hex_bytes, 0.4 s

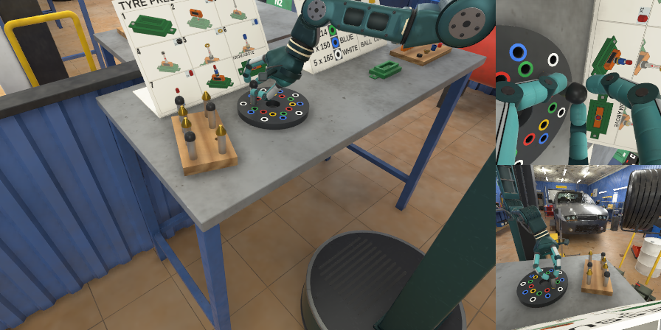R 13 382 762, -61 63 48, -9 -66 75, 26, tips 0 -22 153, 16 9 152, -21 12 153. Base. Camera 464, -1 66 75, 100 1 0

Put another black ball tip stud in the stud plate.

800800800800800800BF28007E980082281B80C800800800800800800
